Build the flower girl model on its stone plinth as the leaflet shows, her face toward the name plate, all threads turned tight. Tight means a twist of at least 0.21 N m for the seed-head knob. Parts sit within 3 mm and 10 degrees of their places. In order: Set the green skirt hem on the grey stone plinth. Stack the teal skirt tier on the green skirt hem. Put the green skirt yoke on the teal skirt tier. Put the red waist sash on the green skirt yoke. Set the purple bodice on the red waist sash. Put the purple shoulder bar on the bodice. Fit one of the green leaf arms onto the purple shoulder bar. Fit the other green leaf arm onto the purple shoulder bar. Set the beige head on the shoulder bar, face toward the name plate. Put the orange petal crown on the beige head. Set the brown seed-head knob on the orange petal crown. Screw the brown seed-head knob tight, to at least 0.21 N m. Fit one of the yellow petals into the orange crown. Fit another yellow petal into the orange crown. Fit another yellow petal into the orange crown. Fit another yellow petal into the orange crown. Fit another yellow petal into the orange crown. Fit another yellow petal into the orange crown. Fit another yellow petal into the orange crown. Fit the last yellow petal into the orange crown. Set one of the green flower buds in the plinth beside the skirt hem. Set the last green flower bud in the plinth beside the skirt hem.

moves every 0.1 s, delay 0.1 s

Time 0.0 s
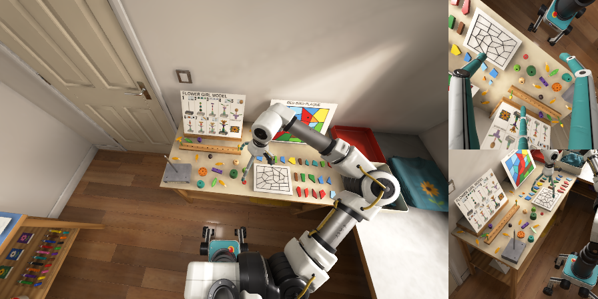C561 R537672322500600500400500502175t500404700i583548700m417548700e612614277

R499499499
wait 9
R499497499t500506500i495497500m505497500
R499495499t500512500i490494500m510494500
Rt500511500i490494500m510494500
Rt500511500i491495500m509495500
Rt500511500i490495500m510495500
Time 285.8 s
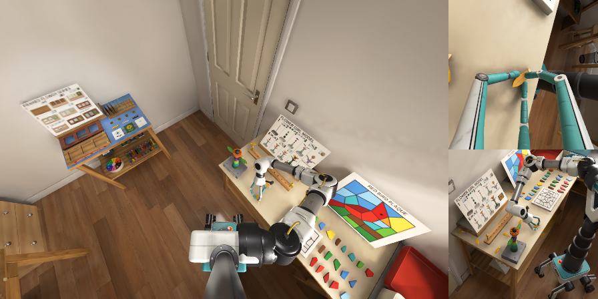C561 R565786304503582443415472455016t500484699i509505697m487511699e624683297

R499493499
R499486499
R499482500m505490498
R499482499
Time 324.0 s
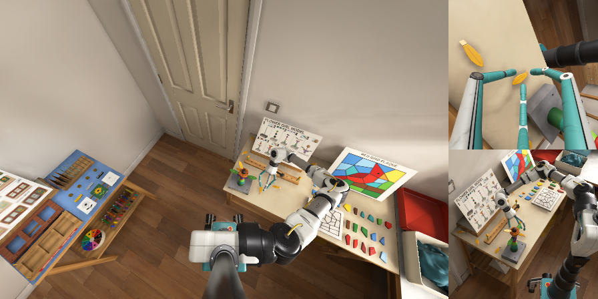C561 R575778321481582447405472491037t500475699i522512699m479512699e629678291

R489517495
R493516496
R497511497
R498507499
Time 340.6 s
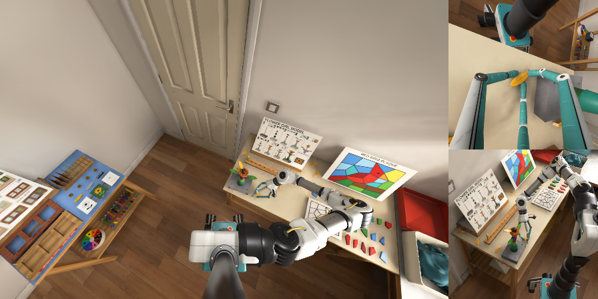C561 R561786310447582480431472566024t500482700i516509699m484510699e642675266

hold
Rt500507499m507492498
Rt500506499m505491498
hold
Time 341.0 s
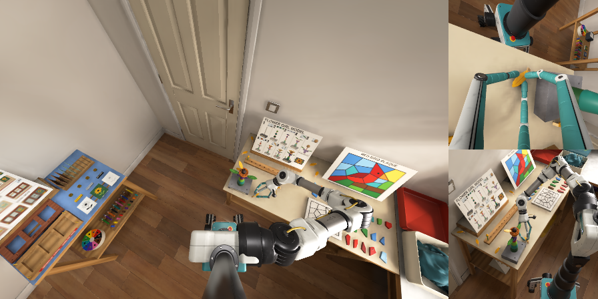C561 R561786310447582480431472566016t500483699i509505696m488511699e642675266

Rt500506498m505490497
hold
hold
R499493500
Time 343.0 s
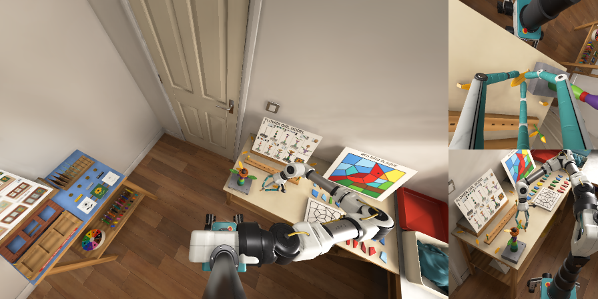C561 R572762318461592489417471548017t500483699i509505696m485509700e645665257

R486438537511487489500
R478438535511487488500
R468439530510487488500e487488544
R461441526510487488500e483484549
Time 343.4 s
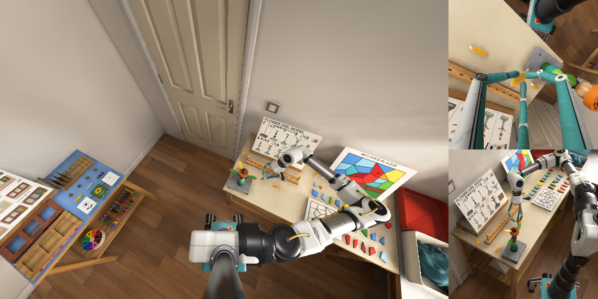C561 R569741332476597497407478530017t500483699i509505696m485509700e643662265

R454444521509486488500e477481555
R448447517509486487500
R443451511508486486500
R440456506508486486500e456471562
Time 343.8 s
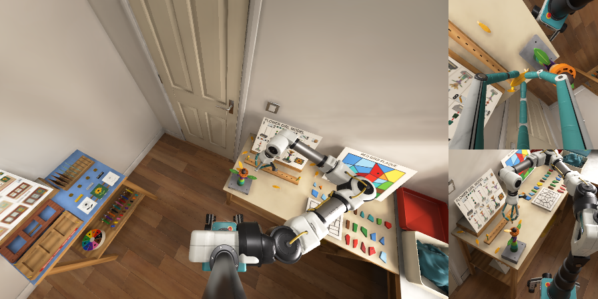C561 R554722340491599506401490512017t500483699i509505696m485509700e635656285

R449468501507487487500e458474551
R461480498506489489500
R478494497504493493500
R490503498
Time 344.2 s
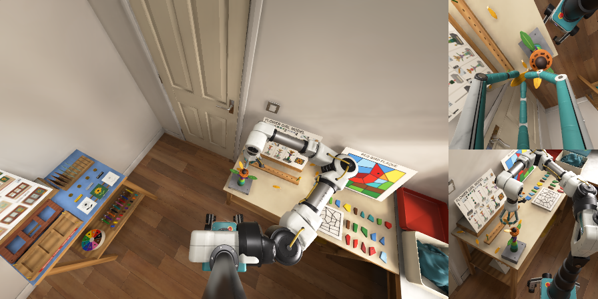C561 R539711342505599513400505497017t500483699i509505696m485509700e621646306

R498506498501499499500
hold
hold
hold
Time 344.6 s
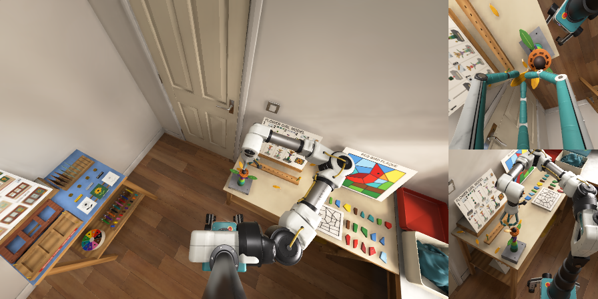C561 R538713342506599515400507495017t500483699i509505696m485509700e618646308

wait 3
R498500497500497500500
R497501494499494501500
R497501493499492501500
R497502493500492501500
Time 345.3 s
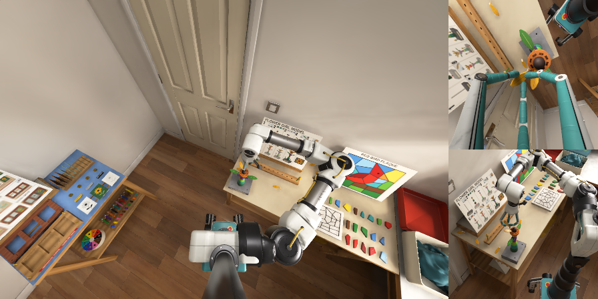C561 R537713341505599515401507492017t500483699i509505696m485509700e618647308

R498502495
R498502496
hold
R498501498
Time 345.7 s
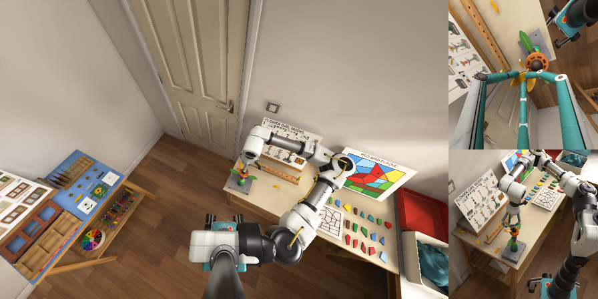C561 R537714339503599515401506485017t500483699i509505696m485509700e619647307

R499502499
R499503499
R499503499
R499503499
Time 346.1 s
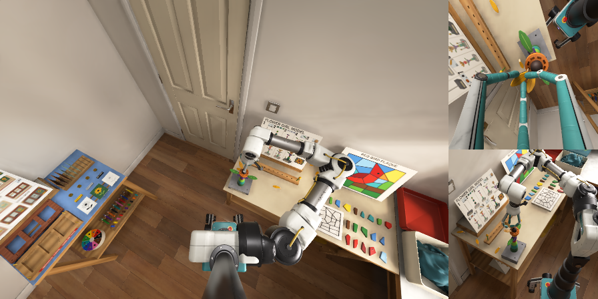C561 R537715339503599515401506485017t500483699i509505696m485509700e619648307

hold
hold
hold
R498501498
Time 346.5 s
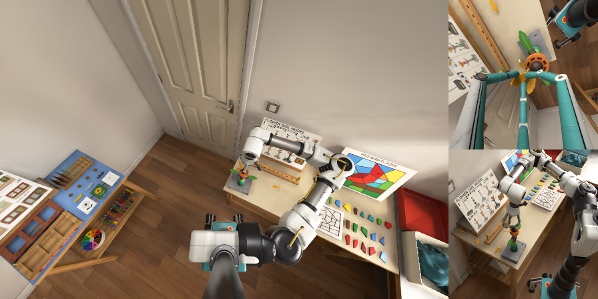C561 R537716339504599515401506485017t500483699i509505696m485509700e619648307

R498503498499500500500
hold
hold
hold
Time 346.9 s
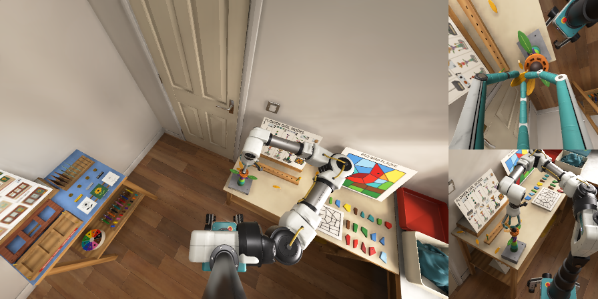C561 R537717339503599514401506485017t500483699i509505696m485509700e619649307

hold
R499501498501500500500
R499502498
R499502498m508493497
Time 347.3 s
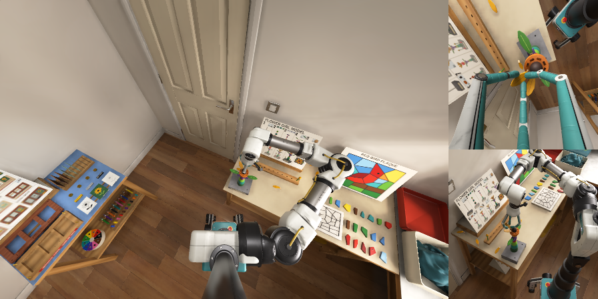C561 R537718339503599514401506485017t500483699i509505696m485509700e619649307

hold
hold
hold
R498500500
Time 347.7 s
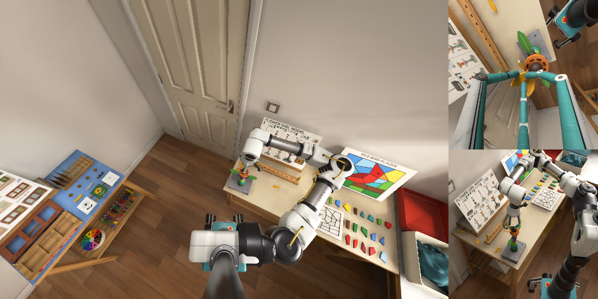C561 R537718339503599515401506485016t500483699i509505696m486510700e619649307

R498501500
hold
Ri500500501m507491497
R499500499
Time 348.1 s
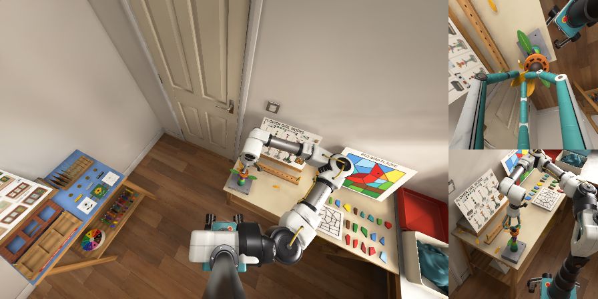C561 R536719339503599515401506485016t500483699i508505696m486510699e619650307

hold
hold
Rt500498499m498501499
hold
Rt500498499m498501499
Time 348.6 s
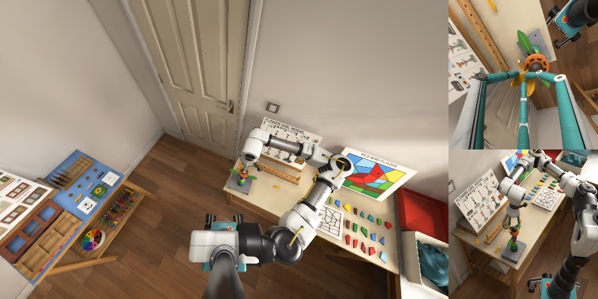C561 R536719339503599515401505485016t500483699i508505697m486510699e619650307

Rt500496500m496502500
Rt500495501m495503501
Rm497502501
hold
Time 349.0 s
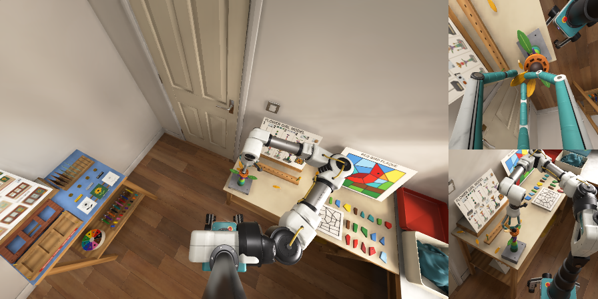C561 R536719339503599515401505485023t500478698i507504696m481512699e619650307

hold
hold
R499490499500499499500
R498479501499496498500
R496464512494483492500
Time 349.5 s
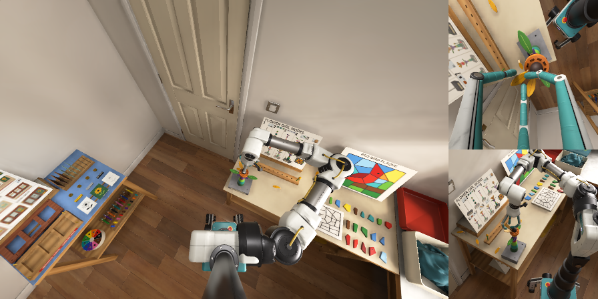C561 R537717339504599514401506484025t500476699i508505697m480513699e619649307

R493455524488469486500m500499500e466472525
R491460535484464484500m499499500e457463528
R490475539484466486500e455464525
R492501539484469488500e457478523
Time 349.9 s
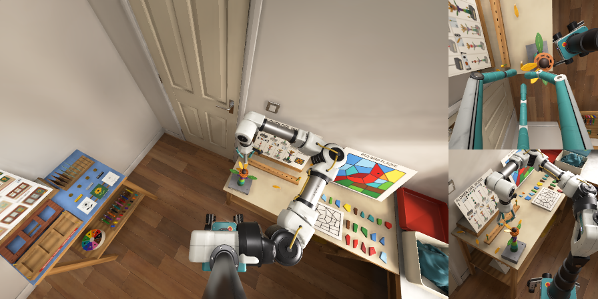C561 R535704348515599503414515450025t500476699i508505697m480512699e609640314

R493525537484469489500t500499501e458498524
R495549532484470491500e460518525
R495565526484472492500
R496573519484474494500
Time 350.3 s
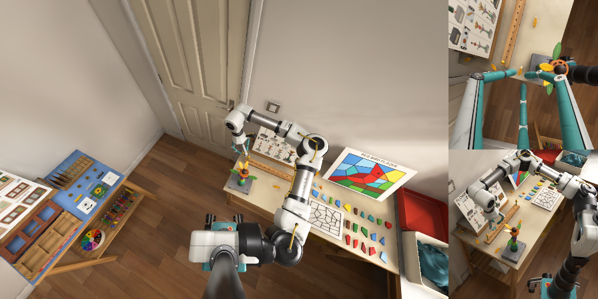C561 R535714360529595490441510420026t500475700i508505697m479512700e593637323

R496576513485476494500
R496577509485477495500
R497578506485478496500
R497578505485480497500
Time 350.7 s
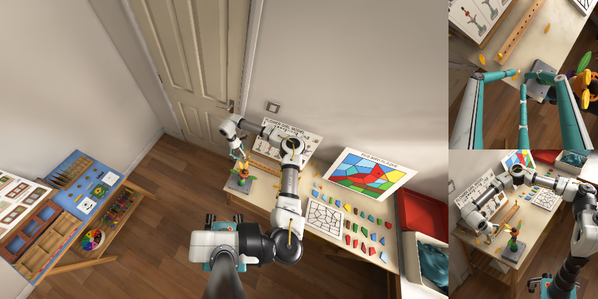C561 R534741364540590481467495406026t500475700i508505697m479512700e580651330

R498576503485481498500
R497568502487484498500
R498557501489486499500
R498540500493490499500
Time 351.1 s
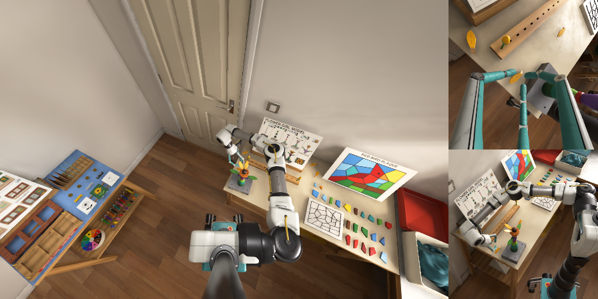C561 R534767365547584474487477404026t500475700i508505697m479512700e566669333

R499525499496494500500
R499511499
hold
R499500499500499500500
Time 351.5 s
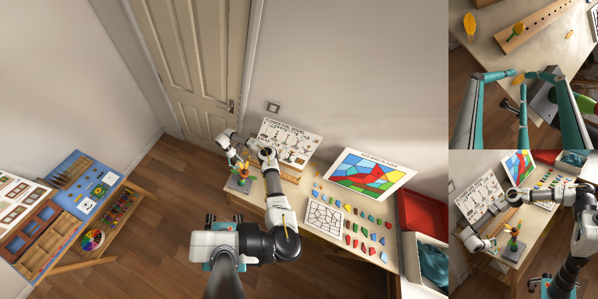C561 R535776365550582472494471404026t500475700i508505697m479512700e559677332

R499499499
hold
Ri513507503
Ri513508503m499500500
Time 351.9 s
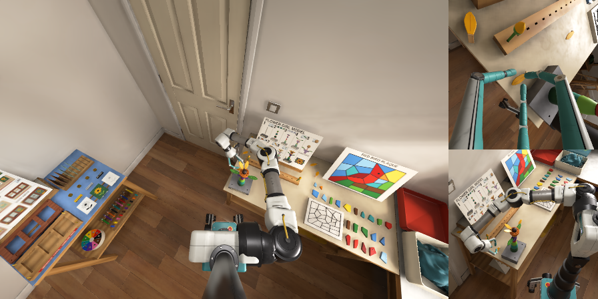C561 R535776365550582473495471404027t500475700i509505697m479512700e559677332

hold
Ri503502500
hold
hold
R500503495
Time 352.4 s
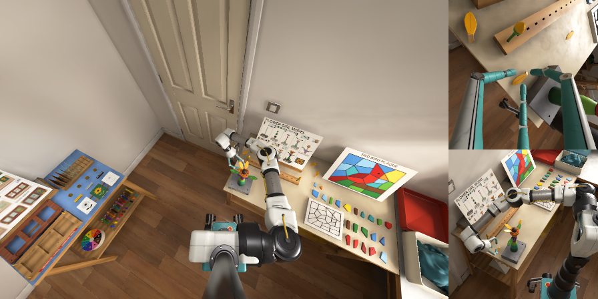C561 R535776365550582473495471404037t500475700i521513700m478512700e559677332

R500507492501501500500
R501513488
R501517487
R500518489500501500500
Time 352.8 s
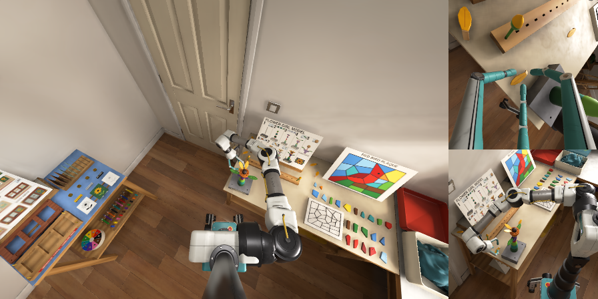C561 R535779363549583473494472404037t500475700i521513700m478512700e560678332

R500515493
R499510498
R499507499
hold
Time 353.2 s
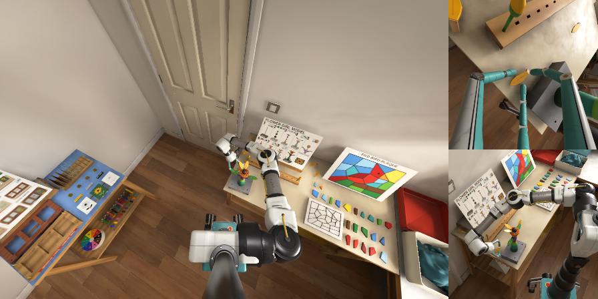C561 R535785361549582472493472404037t500475700i521513700m478512700e560681331

hold
hold
Rt500504500i498498500m503499500
Rt500506500i496497500m505498500
Rt500506500i496497500m504498500
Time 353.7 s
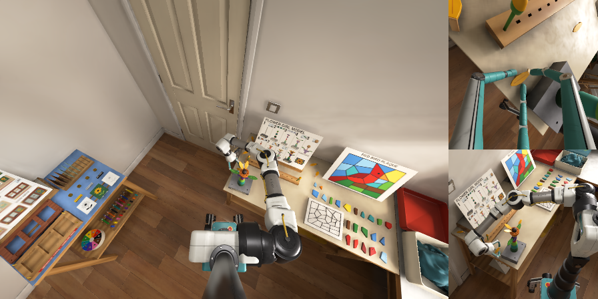C561 R535786361549583472494472404033t500478700i520511700m480512700e560682331

Rt500505500i496498500m504497500
Rt500502500i499500500m501499500
Rt500505498i494497498m507496498
Rt500506497i493496497m508495497
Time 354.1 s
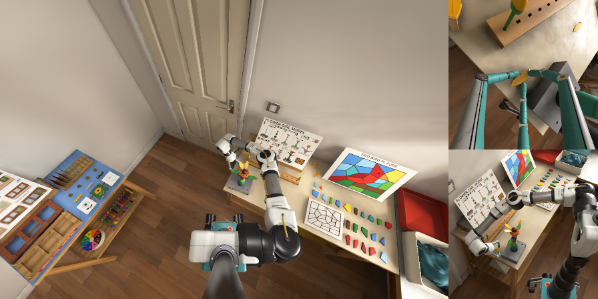C561 R535786361549583472494472404024t500483700i516509699m483510700e560682331

Rt500504499i496497499m506495498
Rt500504499i498499500m505493498
hold
Rt500505499
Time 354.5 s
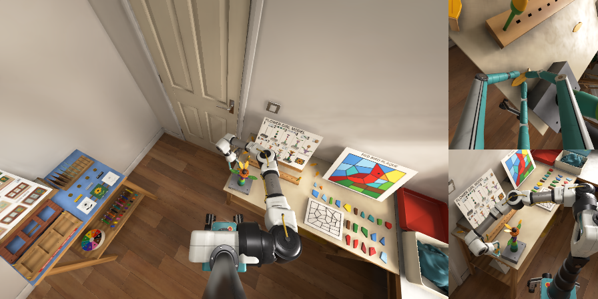C561 R535786361549583472494472404018t500484699i510506698m485510699e560682331

hold
Ri499499500
hold
R500498499t500506498m506493497
R500493499i499500499
R499487499m506492497
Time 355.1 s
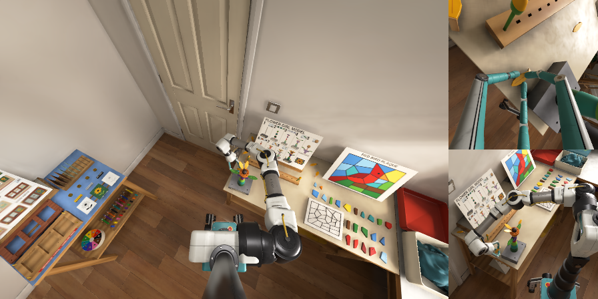C561 R535786361549583472494472404017t500484699i509505698m485510699e560682331

R499482499
R499482499
R499487499
R499493499i499499500m506491497
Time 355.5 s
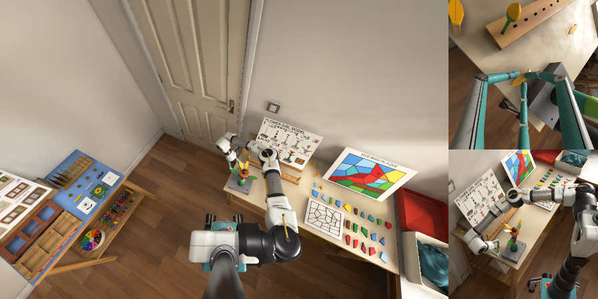C561 R535781361549583473494472404016t500485699i508505697m485510699e562679332

Rm507491497
hold
hold
R499486498501500501500
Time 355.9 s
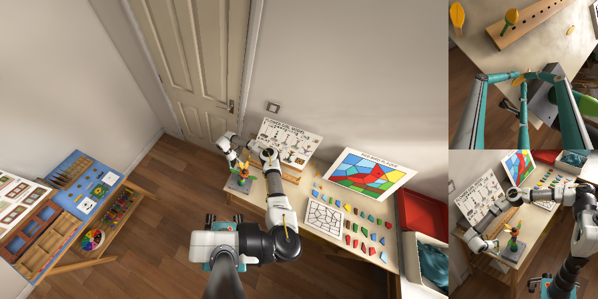C561 R535779361549583472494472404015t500484699i507504697m485510699e562678332

R500471498501500503500
R500448498502499506500
R501433497503499509500
R500422496503498510500e541450496
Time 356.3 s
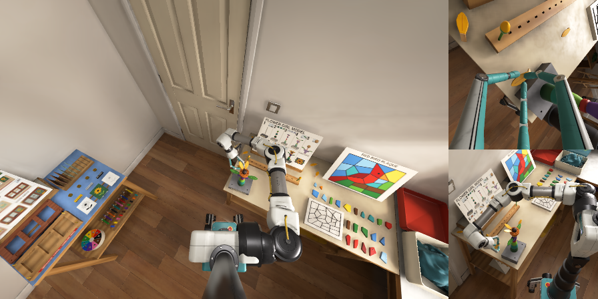C561 R535768360545585474496474404015t500484699i507504697m485510699e568672332

R500419494503498510500
R499418493503498510500
R499419492503498511500
R498419490503498512500
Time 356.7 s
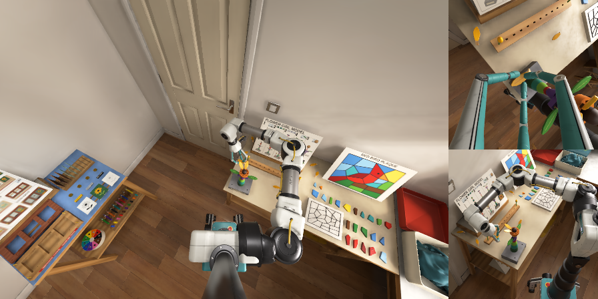C561 R534740359534592480502478402015t500484699i507504697m485510699e582655330

R497419486504498512500
R495421481504497513500t500506498m506490497
R493426476505497513500
R491441471505497514500
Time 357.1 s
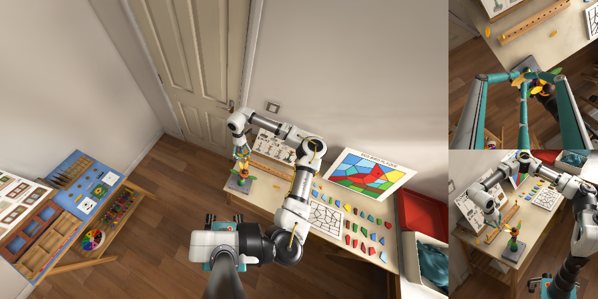C561 R532712355519597487508485401015t500484699i507504697m485509699e595642324

R489460466505497514500
R487488461506496515500
R486510459506496516500
R488526464507496516500e538522475
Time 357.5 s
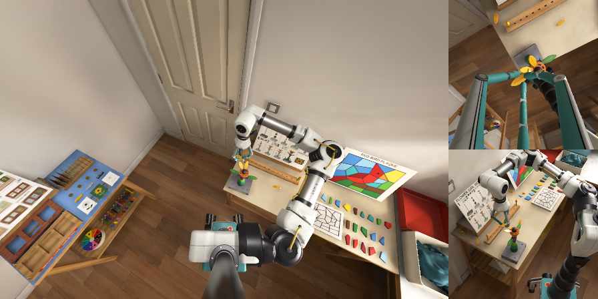C561 R527701344502600495514495401015t500484699i507504697m484509699e606638316

R492531472506497515500
R495527483504498511500
R497520492502499506500
R498510498501499503500
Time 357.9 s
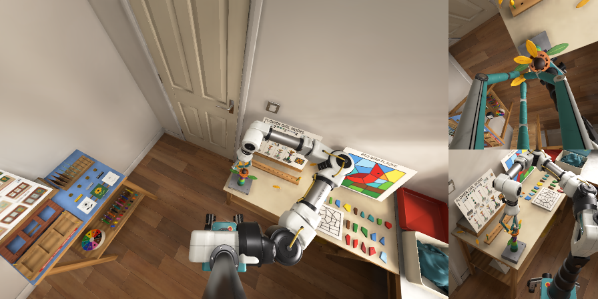C561 R523711336486599502518505402015t500484699i507504697m484509699e617645309

R498504499
hold
hold
hold
hold
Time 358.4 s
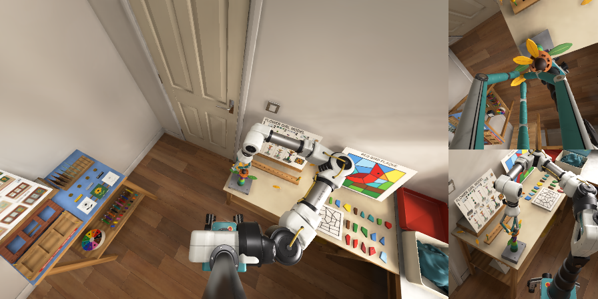C561 R523713335484599502519505402015t500484699i507504697m484509699e618647308

hold
R501500498
R503501497500499499500
R505502497
R505503497500498499500
R503503497
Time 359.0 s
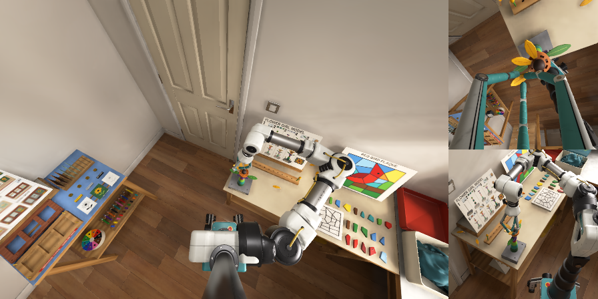C561 R524713335485599502519505402015t500484699i507504697m484509699e619647307

R501502497
R500502498
hold
R499502499
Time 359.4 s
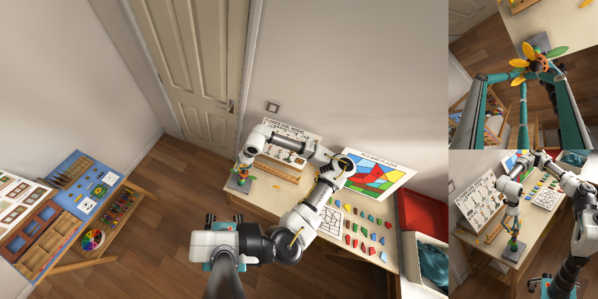C561 R526714334485599502521505402015t500484699i507504697m484509699e620648306

R499502499
R499503499
R499503499
hold
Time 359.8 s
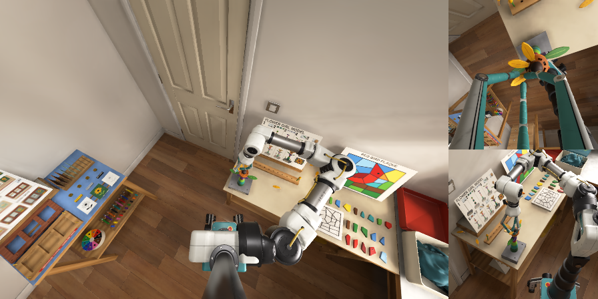C561 R526716334485599502521505402015t500484699i507504697m484509699e620649306

hold
hold
R498501498501500500500
R498502498
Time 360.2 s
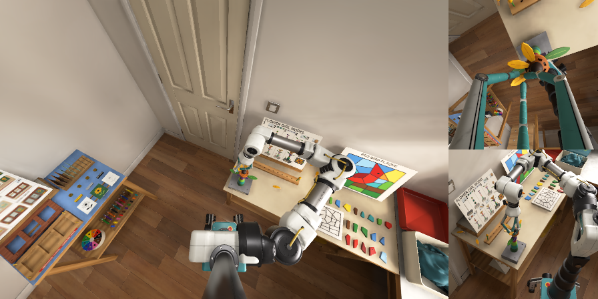C561 R526716334485599502521505402015t500484699i507504697m484509699e620649306

R498502498
hold
hold
hold
R499501499500500501500m508492497
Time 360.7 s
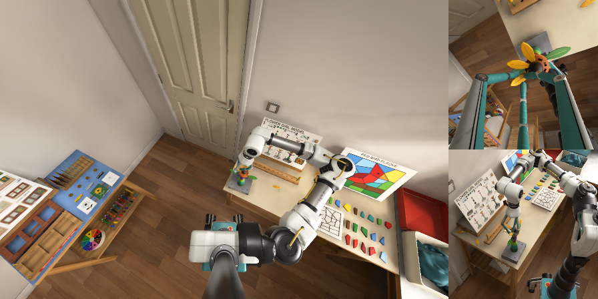C561 R526717334485599503521506402015t500484699i507504697m484509699e620649306

R500503500
hold
hold
hold
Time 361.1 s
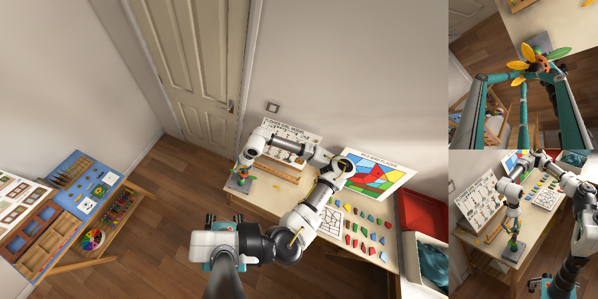C561 R526718334484599503521506402015t500484699i507504697m485509699e621650306

R498501498
R498501498500500499500
R498501498
hold
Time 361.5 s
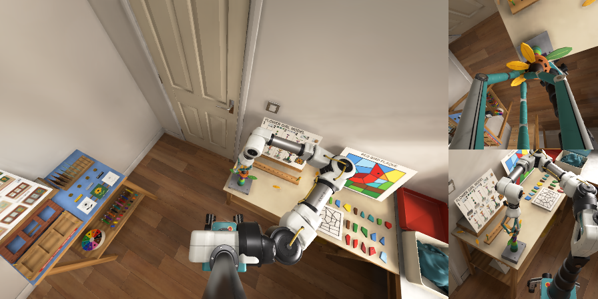C561 R526719334484599503521506402015t500484699i507504697m485509699e621650306

R499500499
hold
hold
Rt500498499m497502500
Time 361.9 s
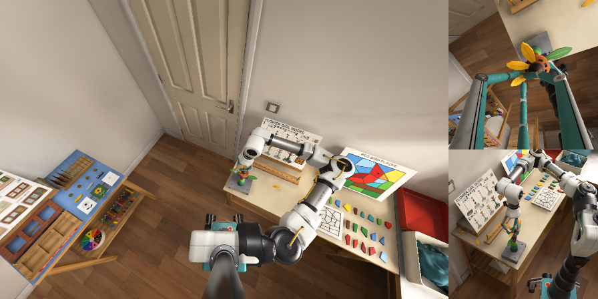C561 R526719334485599503521506402015t500484699i507504697m485509699e620650306

Rm498501499
Rt500498499m498501499
Rt500496500m497502500
Rt500495501m498501501
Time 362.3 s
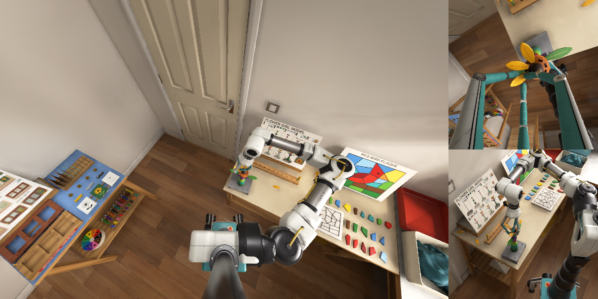C561 R526719334485599503521506402018t500482698i507504696m483511698e620650306

Rt500497501
hold
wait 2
R499488499500502500500
R499476501500505500500
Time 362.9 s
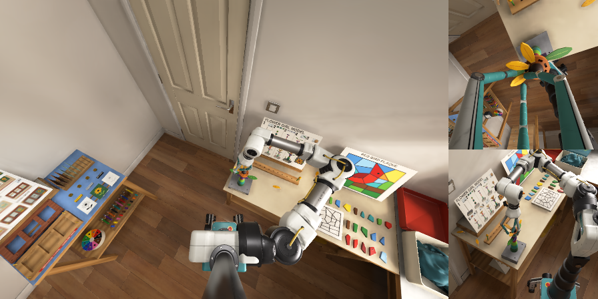C561 R526719334485599503520506402023t500477699i507504696m481512699e620650306

R500465507498513501500t500499500
R503464515495522501500m499500500
R507476531493530501500e499490500
R511492547492535501500e495495504
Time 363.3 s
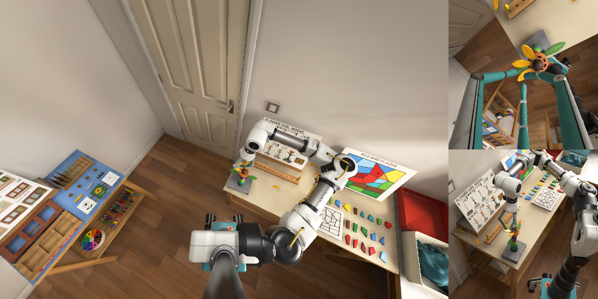C561 R527708338484599502502502400023t500477699i507504697m480512699e620646306

R514511559492537501500t500499500m499500500
R515525564492538500500
R516537564492537500500
R515543562492536500500
